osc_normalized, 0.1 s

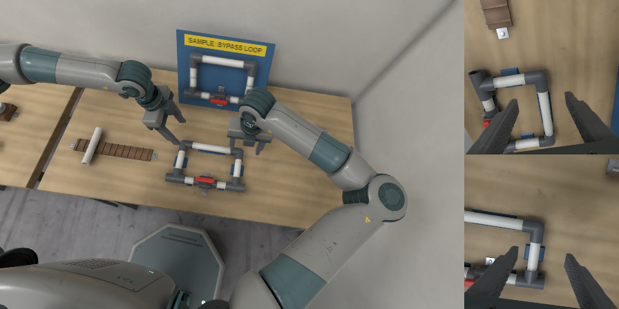R 540 -228 129, 0 0 -100, 8 -100 1, 77. L 554 13 127, 2 -26 -97, 100 8 0, 77. Base. Camera 232 -206 819, 37 2 -93, 21 -98 6

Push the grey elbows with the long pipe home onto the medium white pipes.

[-0.001, -0.004, 0.006, 0.000, 0.000, 0.000, -0.25, 0.000, 0.003, 0.003, 0.000, 0.000, 0.000, -0.25, 0.000, 0.000, 0.000]
